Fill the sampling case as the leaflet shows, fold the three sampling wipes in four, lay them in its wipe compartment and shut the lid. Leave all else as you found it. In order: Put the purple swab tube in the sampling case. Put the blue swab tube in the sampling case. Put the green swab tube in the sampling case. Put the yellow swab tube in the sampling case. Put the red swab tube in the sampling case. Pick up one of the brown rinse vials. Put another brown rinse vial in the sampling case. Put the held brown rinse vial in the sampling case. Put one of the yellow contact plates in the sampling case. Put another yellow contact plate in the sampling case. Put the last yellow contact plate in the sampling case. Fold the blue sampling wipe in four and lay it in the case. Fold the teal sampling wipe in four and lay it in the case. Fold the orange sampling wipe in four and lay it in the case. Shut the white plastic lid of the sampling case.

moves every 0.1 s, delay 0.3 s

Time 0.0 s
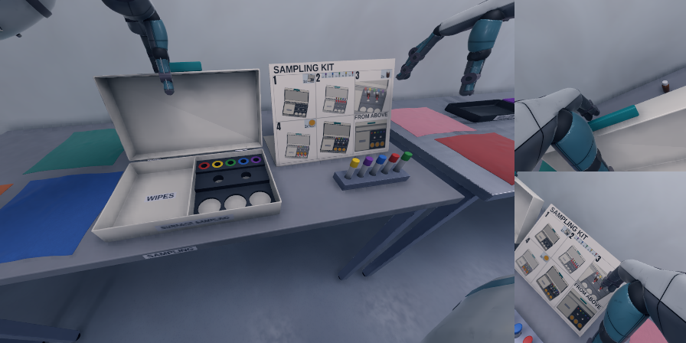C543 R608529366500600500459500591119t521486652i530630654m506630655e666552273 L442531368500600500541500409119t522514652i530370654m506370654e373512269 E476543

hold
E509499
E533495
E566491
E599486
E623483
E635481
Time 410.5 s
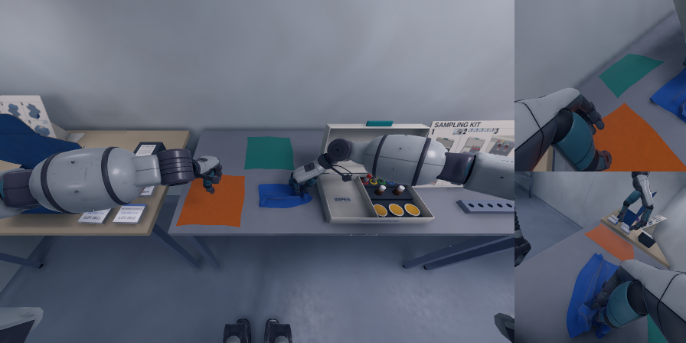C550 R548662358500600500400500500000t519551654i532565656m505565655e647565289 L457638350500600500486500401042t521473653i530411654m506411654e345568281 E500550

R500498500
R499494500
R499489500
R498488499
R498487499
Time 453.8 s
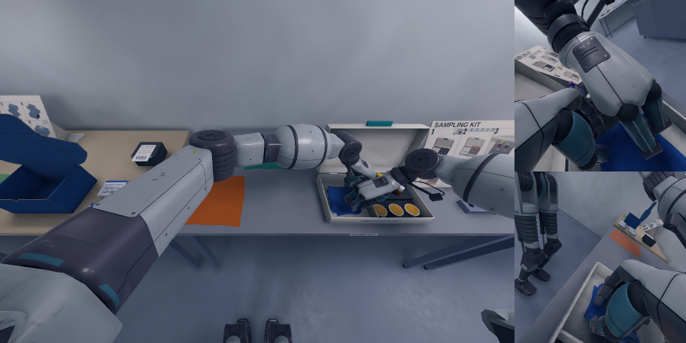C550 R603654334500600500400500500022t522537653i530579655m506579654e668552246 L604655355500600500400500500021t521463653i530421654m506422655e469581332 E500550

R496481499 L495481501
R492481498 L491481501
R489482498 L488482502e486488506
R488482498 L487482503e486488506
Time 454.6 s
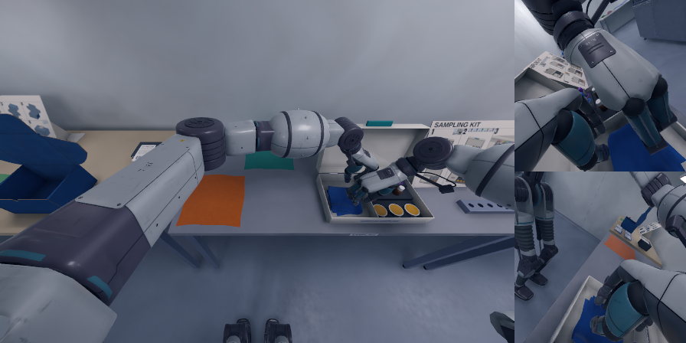C550 R598640333500600500400500501022t522537653i530579655m506579654e669548242 L598640357500600500400500500021t521463653i530421654m506422655e461573336 E500550

R497495499 L497495500
R498498500 L499498500
hold
hold
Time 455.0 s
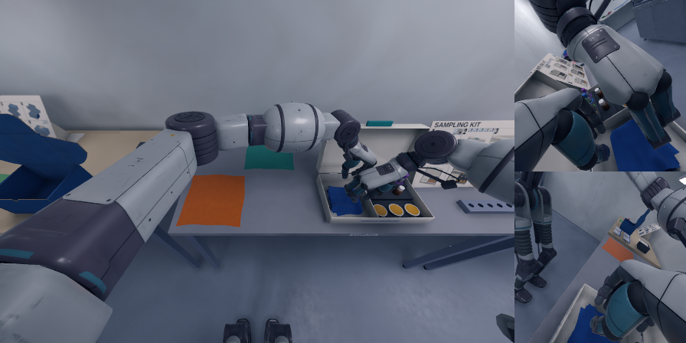C550 R595635332499600500400499500022t522537653i530579655m506579654e669548242 L595636357500600500400500500021t521463653i530421654m506422655e458570337 E500550

hold
R498499500500501500500t500497500i500503500m500503500 L496499500t500504500i500496500m500496500
R495499500500502500500t500494500i500507500m500507500 L490499501500499500500t500507500i500493500m500492500
R489498500500503499500t500490500i500510500m500510500 L482498502500497500500t500510500i500490500m500489500
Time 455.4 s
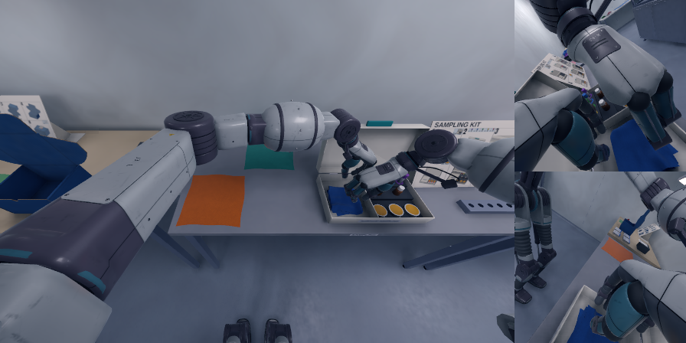C550 R594635332499600500400499500022t522537653i530579655m506579654e669548242 L594635357500600500400500500021t521463653i530421654m506422655e458570337 E500550

R483496499500505499500i500509500m500508500 L474497502499497500500t500509500i500492500m500491500
R477495499500507500500i500505500 L467496502500496500500m500495500e466495502
R473495499500509500500 L461496503500495500500e461493501
R469495501500512500500t500499500 L459496503500495500500e459494500
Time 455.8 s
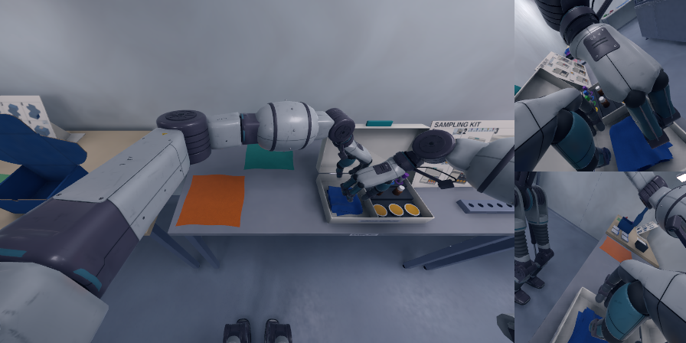C550 R590634332500600500400500506040t521528653i530588655m506588654e669548243 L587635358500600500400500497039t521472653i530412654m506411655e450570338 E500550

R467495503500514500500 L458497502499495500500e459496498
R470497507500514500500 L459497502499495500500e459496496
R475499510501515500500 L459495504499495500500e460495495
R478501512501515500500e497500513 L459496503499495501500e461495493
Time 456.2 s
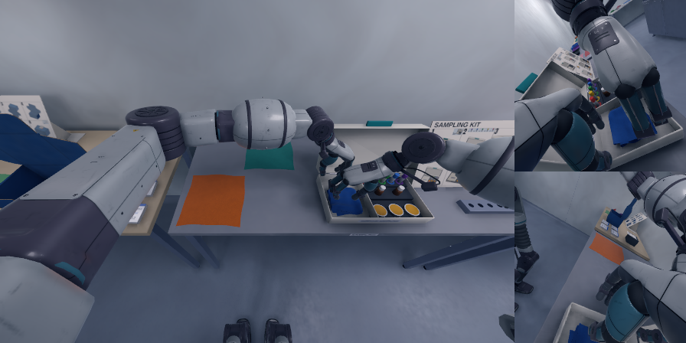C550 R577632333501600499403501523043t521526653i530590655m506590654e668548246 L570633359500600500401500489044t521474653i530410654m506410655e432568338 E500550

R481502513500515500500 L459497503500495501500e462496492
R483501515500515500500 L459495504500495500500e462494490
R484504514500515500500 L458498504499493500500
R485504516501515499500 L459498507499490501500
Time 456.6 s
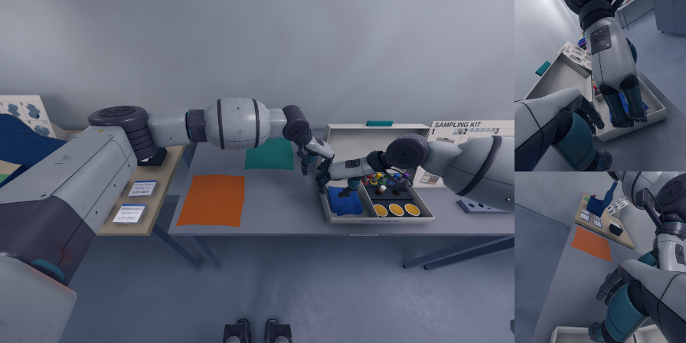C550 R567632338501600499410501544043t521526653i530590655m506590654e667549252 L552631361500600500402500481044t521474653i530410654m506410655e414565335 E500550

R485504516501515499500 L460500509499488501500
R486504517500515500500 L463503511499485501500
R486504517500515500500 L466505512499483501500e474499488
R486505516501515499500 L470505513500483501500
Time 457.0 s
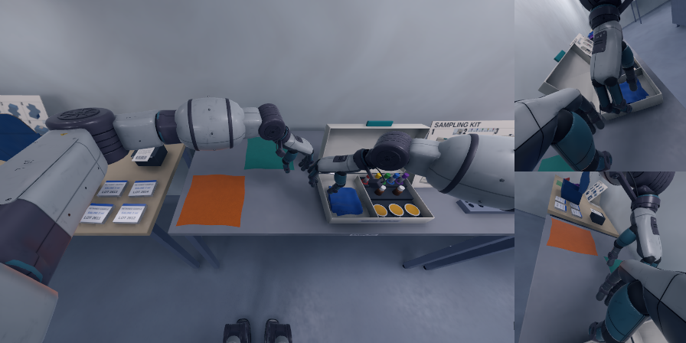C550 R560634345501600498423502563043t521526653i530590655m506590654e664551260 L534630364500600499405500468044t521474653i530410654m506410655e398565329 E500550

R486505516501516499500 L473505513500483501500
R486504516500516499500 L474506513500482501500
R486504517500515499500 L474506513500483501500
R486506518501515499500e486509524 L474506513500483501500
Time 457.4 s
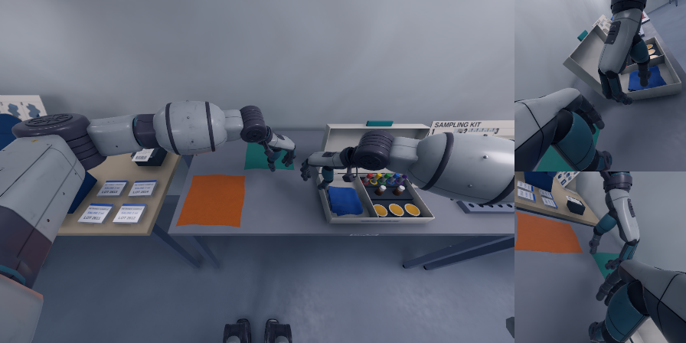C550 R554635352501600497440503580043t521526653i530590655m506590654e660555268 L520632369500600498417499444044t521474653i530410654m506410655e388566324 E500550

R486508520501515499500 L474507513500482501500
R486509523500515499500 L473507513500482501500
R487513525500515499500 L474506513500483501500e490503493
R490516528500513499500 L474506514500483501500e491501494
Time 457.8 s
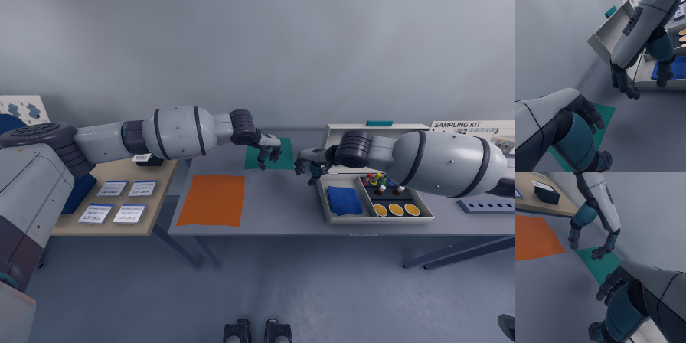C550 R547637361501600497460503591043t521526653i530590655m506590654e654560279 L508635375499600498435498424044t521474653i530410654m506410655e382568320 E500550

R493519529500511499500 L475507513500483501500e493503494
R496521529500508499500 L476511513500483501500e495507494
R498521529500506499500 L477515514500483501500e498509496
R499521526500505499500 L482524515499484501500e503513498
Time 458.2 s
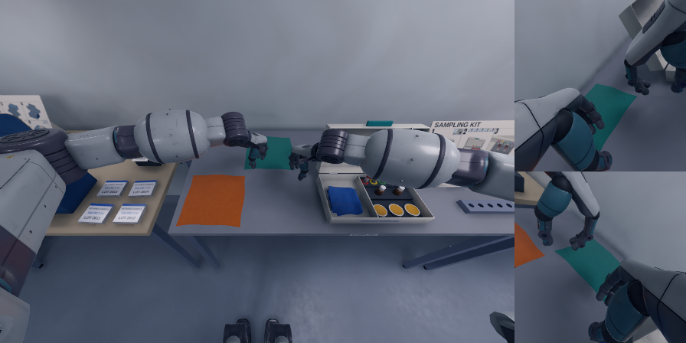C550 R543644372500600495479504598043t521526653i530590655m506590654e646566290 L497638381499600497457497410044t521474653i530410654m506410655e378570316 E500550

R498519524500504499500 L488531514499485501500e509517500
R499515520500503500500 L494531512499488501500e511516501
R500512515500503500500 L498528509500492501500e510514502
R500508509 L500520505500496500500
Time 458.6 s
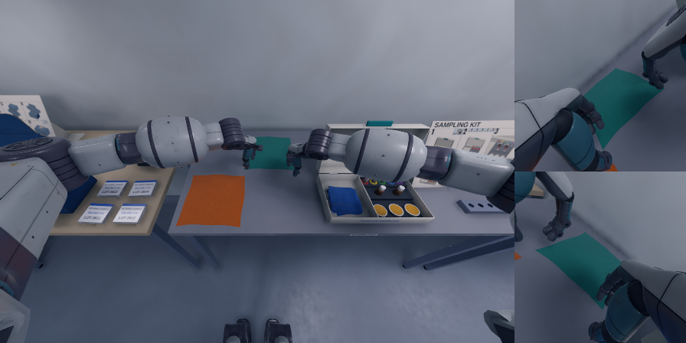C550 R542652384501600494487506599043t521526653i530590655m506590654e639571297 L489648387500600495481495402044t521474653i530410654m506410655e379575315 E500550

R500505505501501500500 L500512502500498500500
R500501503 L500503502
L500501500
hold
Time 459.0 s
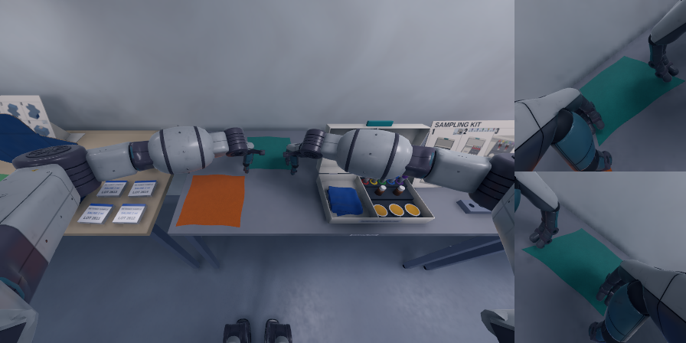C550 R541656389500600494490506599043t521526653i530590655m506590654e636573299 L488656390500600494489494401044t521474653i530410654m506410655e382580315 E500550

hold
R500501500 L500501501
R500503500 L500503500
R499505499 L501505500
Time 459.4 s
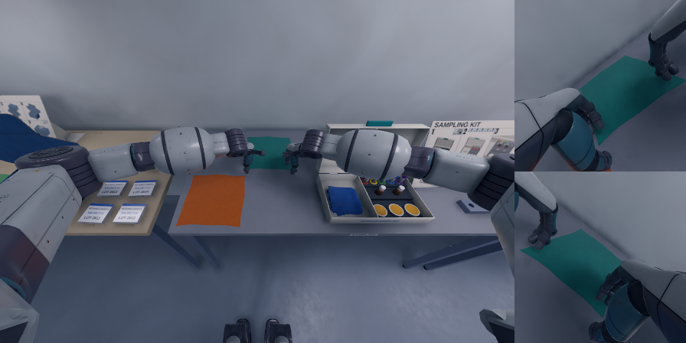C550 R542656389500600495490505599043t521526653i530590655m506590654e636573300 L488657390500600494489494401044t521474653i530410654m506410655e382580316 E500550

R499507499 L501507500501499500500
R500508500 L501508500
R500508500 L501509499
R500506500 L501506500
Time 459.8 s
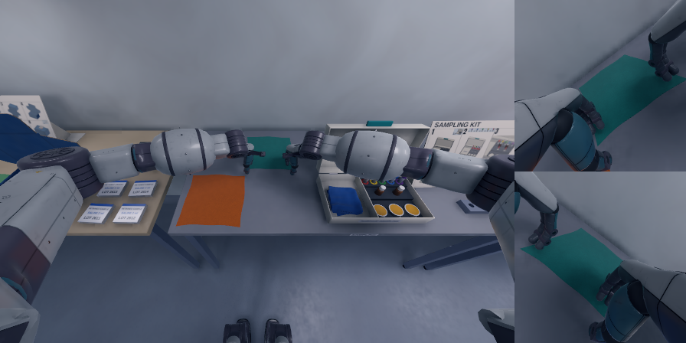C550 R541658389500600495490505599043t521526653i530590655m506590654e635574300 L488659390500600495490495401044t521474653i530410654m506410655e383582315 E500550

R500504500 L500504500
hold
hold
hold
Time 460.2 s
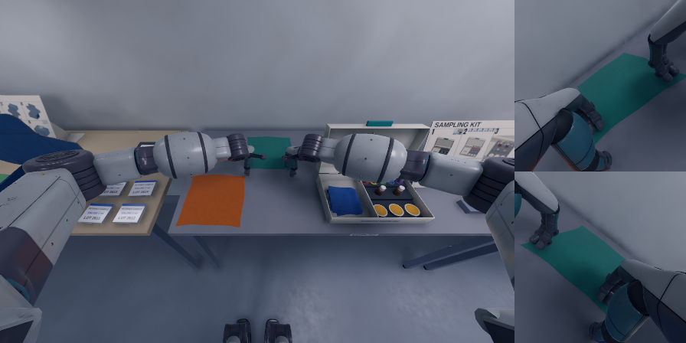C550 R541661389500600495490505599043t521526653i530590655m506590654e635576299 L489662390500600495490495401044t521474653i530410654m506410655e384583315 E500550

hold
R500501500 L500501500
R500502500 L500502500
R500502500 L500502500
R500502500 L500502500
R500502499
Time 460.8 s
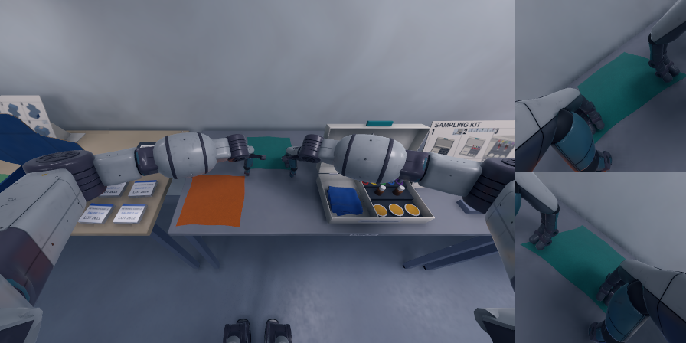C550 R541662389500600495490505599043t521526653i530590655m506590654e635576300 L489662390500600495490495401044t521474653i530410654m506410655e384584315 E500550

R500503499 L500502500
Ri500501500
hold
Li500499500
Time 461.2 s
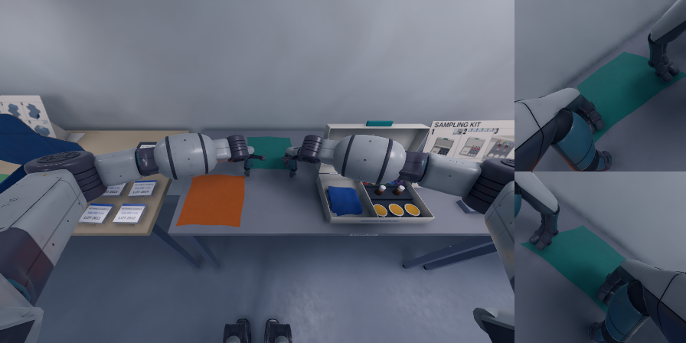C550 R541662389500600495490505599043t521526653i530590655m506590654e635576300 L489663390500600495490495401044t521474653i530410654m506410654e384584315 E500550

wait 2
R502502499 L501502499
R504502496 L504502497
R507502493 L507501493
R509502490 L509501490
R511501487 L511501488
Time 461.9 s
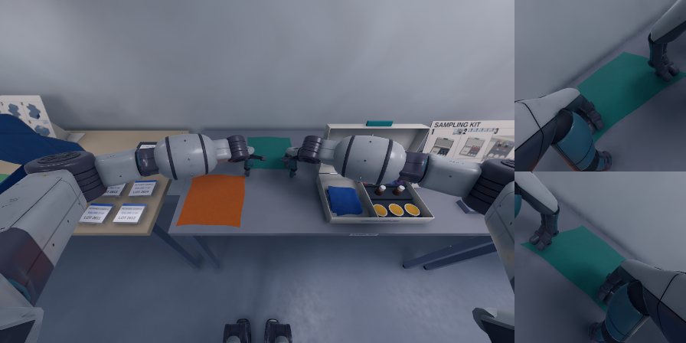C550 R542662389500600496490504599044t521526653i530590655m506590654e635576299 L489663390500600496490496401044t521474653i530410654m506410654e384584315 E500550

R512501485 L511501485
R510501482 L510501481i500500501m501499500
R509501479 L509501478
R506501476 L507501477
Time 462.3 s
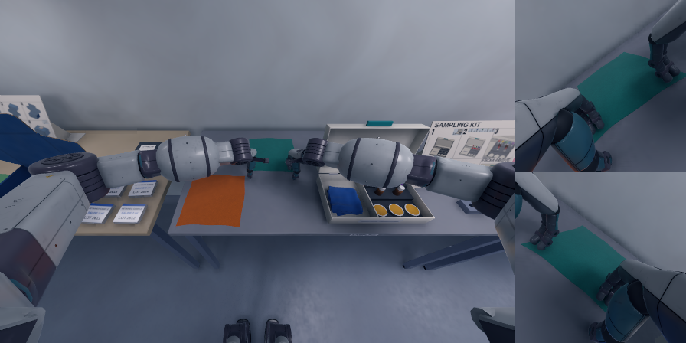C550 R546662384500600496490504599044t521526653i530591655m506590654e640576294 L493663385500600496490496401044t521474653i530409654m506410654e385586315 E500550

R505501475 L505501475i500502500
R503500474 L503501473m499501500
R502500473i500499500 L502501473
R500501473 L501501472
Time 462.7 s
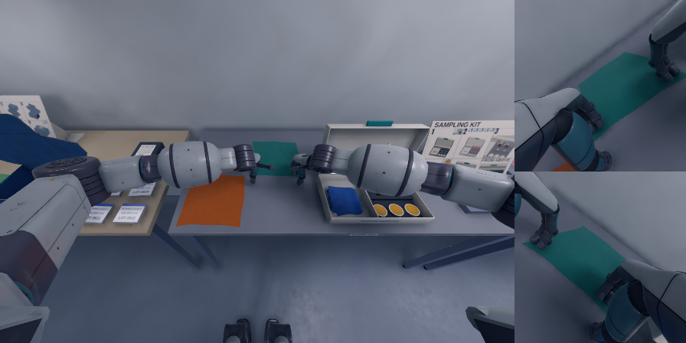C550 R549662375500600496490504599044t521526653i530591655m506590654e645575288 L496662376500600496490496401045t521475653i530409655m507409654e384588313 E500550

R500501473 L500501472
R500502472 L500501472i500501499
R500502472 L500501473
R501502473 L501501473
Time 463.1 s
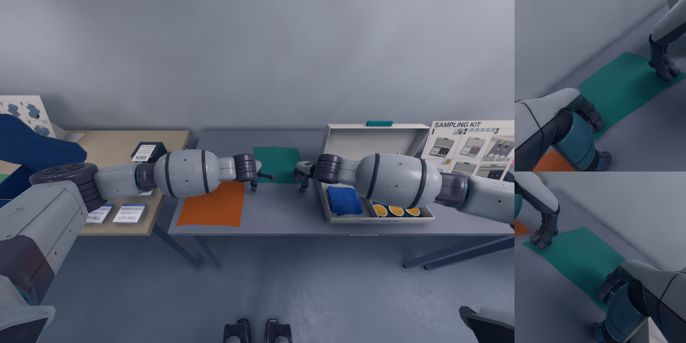C550 R549662363501600496490504599044t521526653i530590655m506590654e649576281 L497662364500600496490496401044t521475653i530410655m506410654e382591310 E500550

R501501474 L501501474i500499500
R501501475 L500501476
R499501477 L500502478
R499501480 L501503480
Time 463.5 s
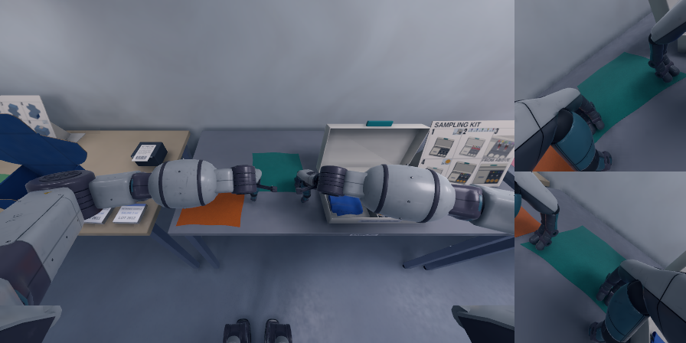C550 R549662351501600496490504599044t521526653i530590655m506590654e652576275 L497663352500600496490496401044t521475653i530411654m506410654e380594306 E500550

R501501484 L500503483
R501501487 L500503486499500501500m500499500
R500501489 L500502488
R500502492 L500502492
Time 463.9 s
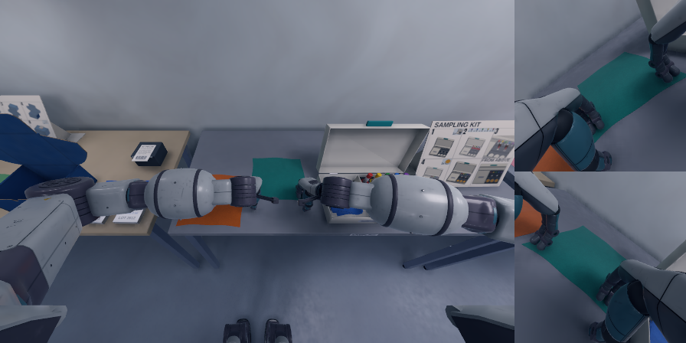C550 R549662342501600495490505599043t521526653i530590655m506590654e654576271 L497663343500600496490496401044t521475653i530409654m506410654e379597304 E500550

hold
Ri501500500 L500502499
Li500501500
Li500502500
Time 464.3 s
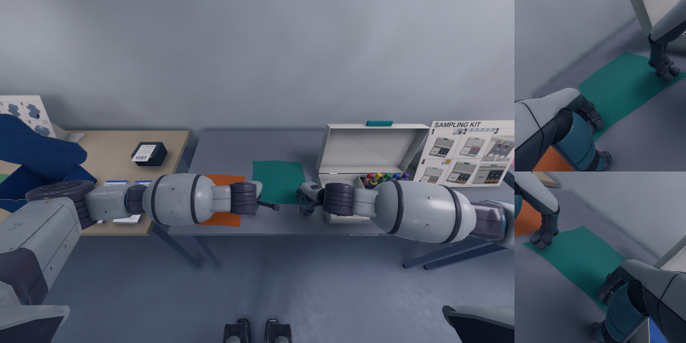C550 R549662337501600495490505599043t521526653i530590655m506590654e655576269 L497663339499600496490496401045t521475653i530409654m506409654e379598303 E500550

R500500501i500501500 L500501500
R500497501 L500498500
R500491503 L500492502
R501484505 L500485505
R502485511 L501485511i500499500e500489507
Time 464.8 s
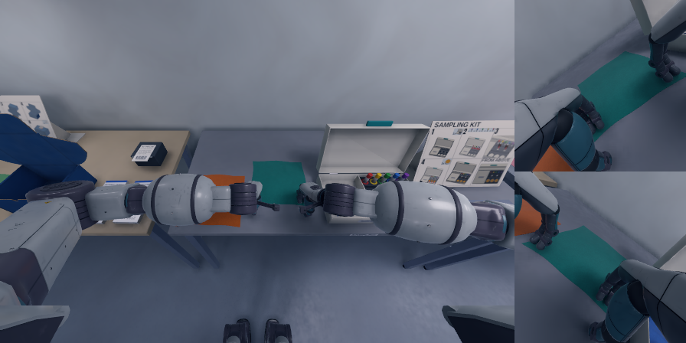C550 R549662337501600495490505599044t521526653i530590654m506590654e655576269 L497662338499600495490495401044t521475653i530410654m506409654e379598303 E500550

R502493521501501500500 L501491520501500500500e502489508
R502498528 L501497528501501500500
R502500530501501500500 L500501530
R502500530e494499512 L500500530501501499500
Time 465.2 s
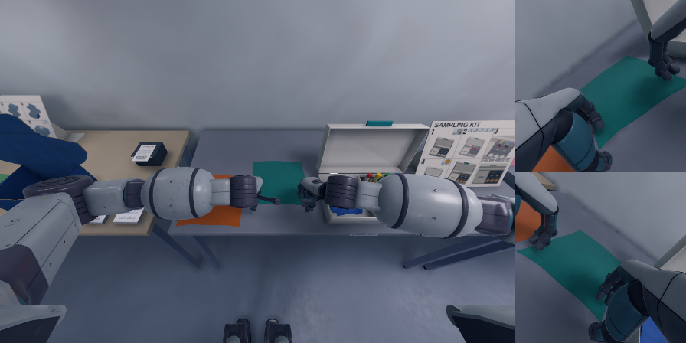C550 R550656343501600496490504599044t521526653i530590654m506590654e655574272 L497657344499600496490496401044t521475653i530410654m506409654e379594306 E500550

R502501529502501500500e494499512 L501500529502501499500
R502500528e494500511 L500500528
R502501528502501500500e494502511 L500501528502500500500
R503500529 L500500530
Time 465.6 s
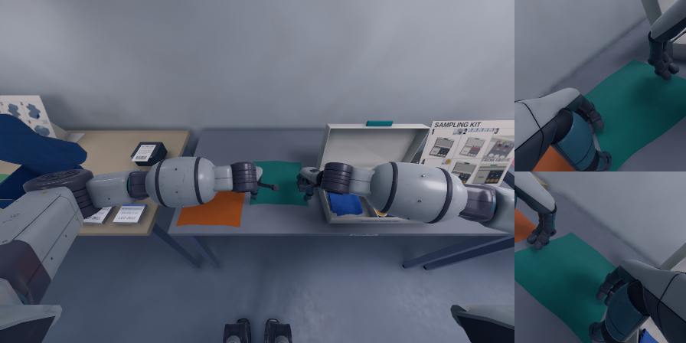C550 R551656356501600497492503600044t521526653i530590654m506590654e652574276 L497657357500600497488497401045t521475653i530410654m506409654e381592308 E500550

R503501529502501500500 L500501529e505495507
R502504525 L501503525501501499500
R501511516 L501511516
R500514508 L500514507501500500500
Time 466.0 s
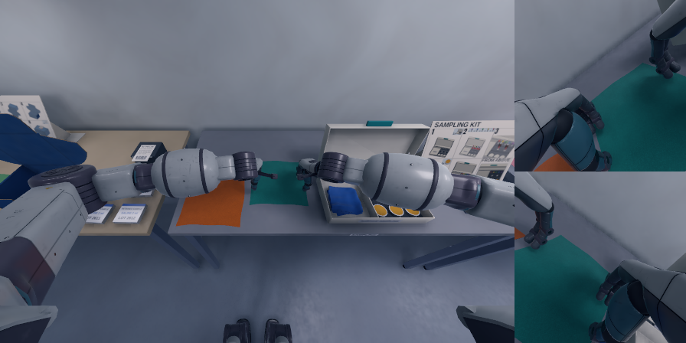C550 R552656368501600499493501600044t521526653i530590654m506590654e649575281 L497657369499600498488498401045t521475653i530410654m506409654e383590311 E500550

R500510503 L499511502
R501505501 L499506500
hold
hold
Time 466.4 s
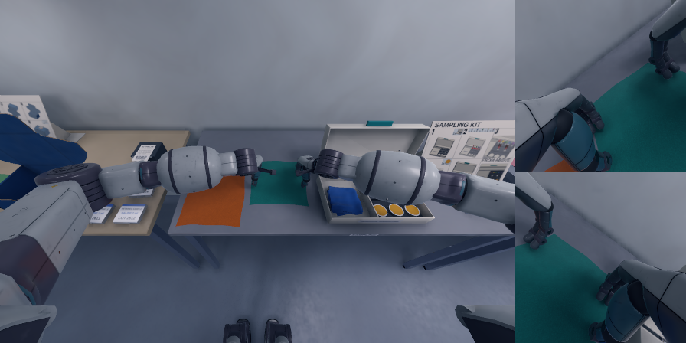C550 R552661373500600500493500600044t521526653i530590654m506590654e647577283 L498662374500600499487499401045t521475653i530410654m506409654e385592311 E500550

hold
R500501500 L500501500
R500502500 L500502500
R500503499 L500503500
R500503499 L500503500
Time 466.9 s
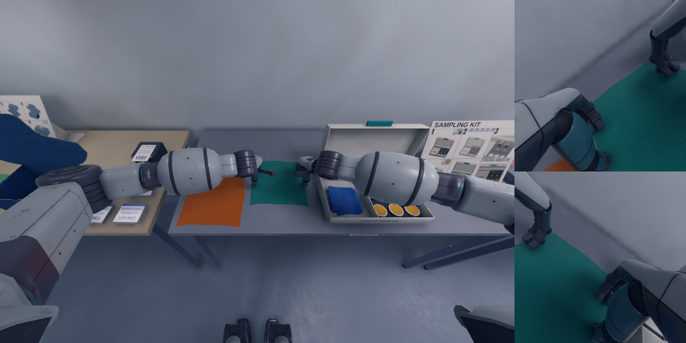C550 R553662373500600500493500600044t521526653i530590654m506590654e647578283 L498662374500600499487499401045t521475653i530410654m506409654e385592311 E500550

R500503500 L500503500
R500504500 L500504500
R500505500
hold
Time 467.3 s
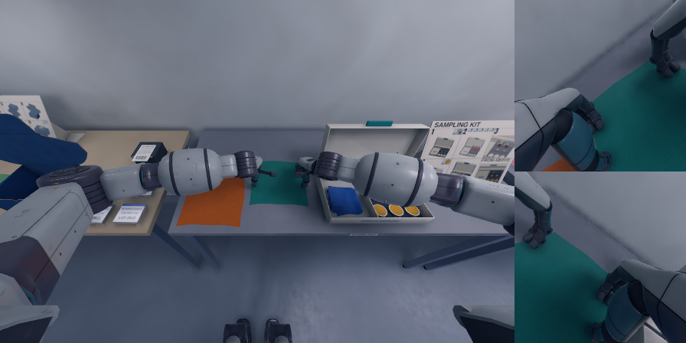C550 R553662374500600500493500600044t521526653i530590654m506590654e647578283 L498663375500600500487500401045t521475653i530410654m506409654e385593311 E500550

Ri499500500 Lm500501500
R500504500m500501500
L500503500
R500503500t501499500 Lt500499501
Li500500501
Ri500499501
hold
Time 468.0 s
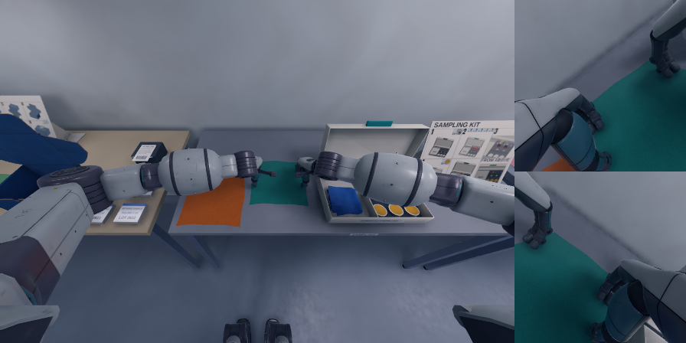C550 R552662374500600500493500600044t521526653i529590654m506590654e647578284 L498663375500600500488500401044t521474653i530410654m506410654e385593311 E500550

Rt502499500 Lt501500500
R501503500t501500500i501500500
Rt499500500 Lt501500499
R500503500500500500500t499500500
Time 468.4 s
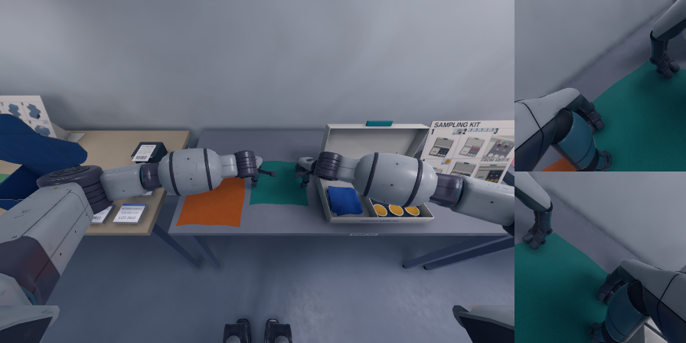C550 R552662374500600501493499600044t522525653i529590655m506591654e647579283 L498663375500600500488500401043t521474654i530410655m506410654e385593311 E500550

R500503500 L500503500i500499499
R501503500500500500500
hold
Rt499500500 L500503500t500501500
Ri500501500
Lm500499500
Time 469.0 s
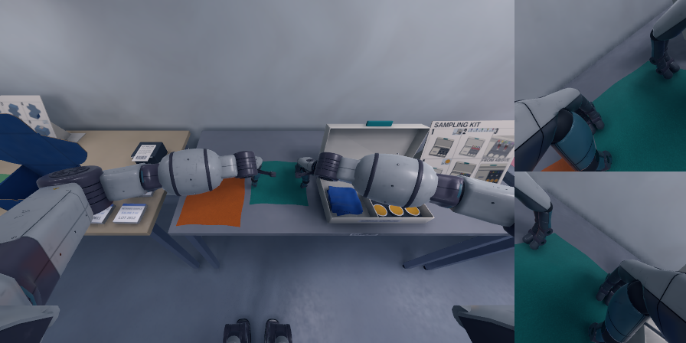C550 R553662373500600501493499600044t522525653i530590655m506591654e647579283 L498663374500600500487500401043t522474653i530410654m506410654e385593311 E500550

Lt499501501
Li500500501
Rt499501500 Li500499501
Ri499500499 Lt500496499i500502500m500502500
R501504500 L500504500t500494499i500504499m500503500
L500504500499500500500t500495499i500503499
Lt500499500i500501500
R500503501500500500500i500500501
Rt498500500
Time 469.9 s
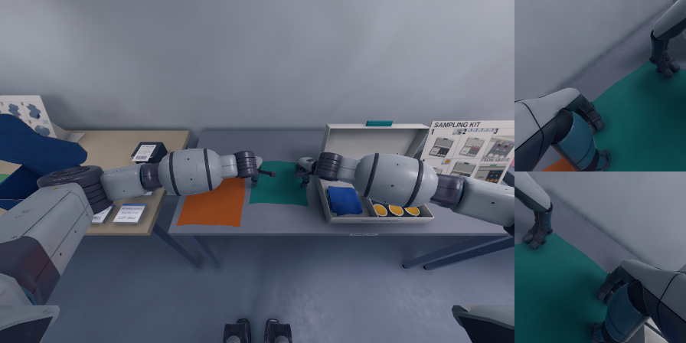C550 R553663373500600501493499600044t522526653i529590654m506591654e647579283 L498663375500600499488499401037t521470653i530412654m506412654e385593311 E500550

R501504501 L500504500
Ri501500500 Lt500501500
hold
Ri501501500
